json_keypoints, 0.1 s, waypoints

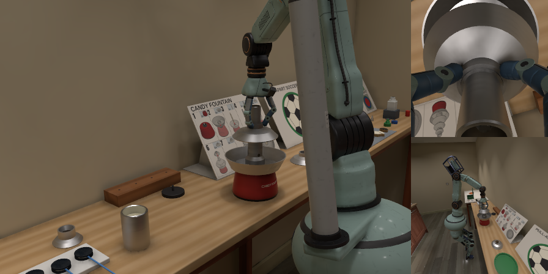R 319 -153 1049, 1 1 -100, 80 60 1, 44, tips 0 -27 146, 27 16 146, -27 17 146. Base. Camera -422 921 1369, 64 -72 -27, -75 -66 -3
{"arm": {"points": [318.5, -153.7, 1168.7, 293.4, -172.1, 1048.4, 345.0, -133.8, 1048.9], "thumb": [0.0, -27.4, 145.5], "index": [27.3, 15.9, 146.0], "middle": [-26.6, 16.7, 145.8]}, "base": [0.0, 0.0, 0.000]}

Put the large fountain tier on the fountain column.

{"arm": {"points": [319.2, -152.3, 1142.7, 299.3, -167.7, 1022.7, 339.1, -138.2, 1022.6], "thumb": [0.0, 3.7, 129.5], "index": [-13.1, -7.7, 117.6], "middle": [13.9, -5.6, 117.8]}, "base": [-0.3, -0.4, 0.000]}
